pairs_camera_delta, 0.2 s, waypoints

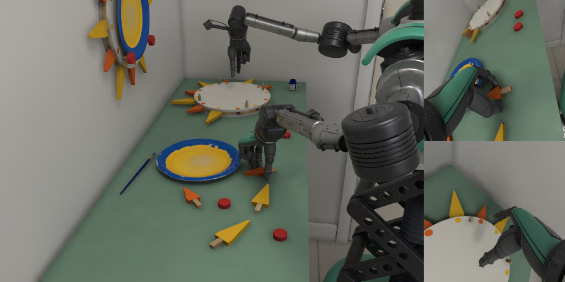R 84 -256 1623, 0 96 28, 14 -28 95, 96, tips 15 -12 123, 24 104 125, 6 106 126, -10 40 66, -22 39 60. L 127 73 1131, 3 89 45, 33 42 -85, 43, tips 15 -18 124, 24 -75 125, 7 -76 125, -10 -40 66, -21 -39 60. Base. Camera 603, -3 -89 -46

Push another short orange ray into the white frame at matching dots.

R: position x=+0 y=+0 z=+0 thumb thumb_x=+0 thumb_y=+0 thumb_z=+0 index index_x=+0 index_y=+2 index_z=-1 middle middle_x=+0 middle_y=+0 middle_z=+0 ring ring_x=+0 ring_y=+0 ring_z=+0 little little_x=+0 little_y=+0 little_z=-1 | L: position x=+0 y=+1 z=+1 rotation rx=-0.1 ry=+0.0 rz=+0.0 grip=-11 thumb thumb_x=+0 thumb_y=-8 thumb_z=+0 index index_x=+0 index_y=+9 index_z=+0 middle middle_x=+0 middle_y=+8 middle_z=+0 ring ring_x=+0 ring_y=+0 ring_z=+0 little little_x=+0 little_y=+0 little_z=+0 | base forward=+0 left=+0 turn_left=+0.0
